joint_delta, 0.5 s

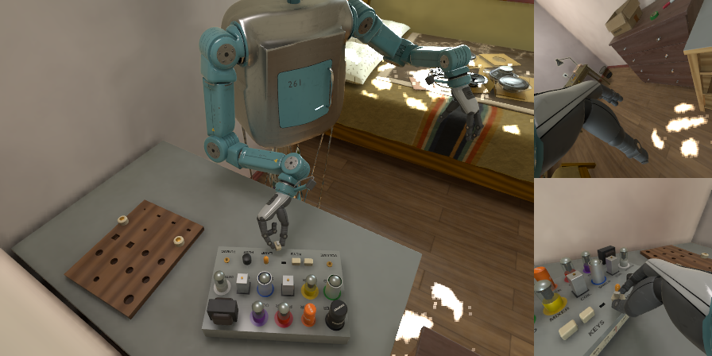R joints 5 12 -28 107 -45 -96 133, 439 -284 94, 66 -14 -74, -15 -99 5, 2, tips 15 35 124, 15 61 125, 6 44 69. L joints -9 55 18 122 51 -74 17, 397 423 206, 0 0 -100, -100 0 0, 96, tips 15 12 123, 21 -106 124, 4 -106 125. Torso joints 436. Base. Camera 862 -517 816, -64 32 -70, 47 88 -3

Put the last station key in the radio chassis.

R563507470516582349172498t501509497i501492498m500500496 B500500500
